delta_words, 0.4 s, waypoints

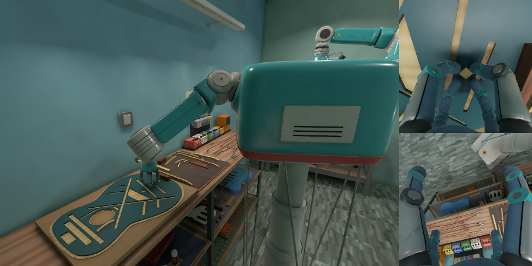R 592 21 959, 0 100 0, -99 0 14, 126, tips 0 -73 123, 72 0 123, 0 72 123, -72 0 123. L -257 500 822, -1 100 -1, -19 0 98, 24, tips 0 19 123, 19 0 124, 0 -19 124, -19 0 124. Base. Camera 556, 0 28 96, 100 2 0

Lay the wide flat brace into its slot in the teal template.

R right 0 L up 7 open 1t500500500i500500500m500500500r500500500 B500500500
